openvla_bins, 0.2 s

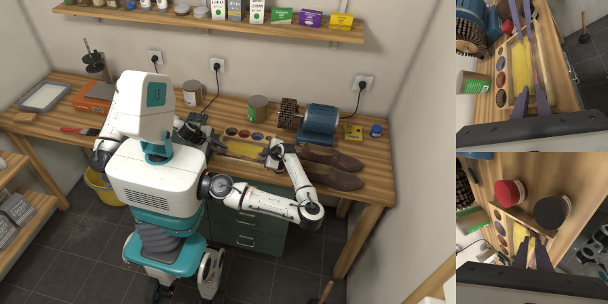R 154 24 1511, -31 11 94, -23 95 -19, 17. L -20 -11 1550, 61 29 73, -23 95 -19, 17. Base. Camera 1149, -3 -69 -72

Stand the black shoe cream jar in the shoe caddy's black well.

128 127 126 128 128 128 34 127 127 126 128 128 128 35 128 128 128
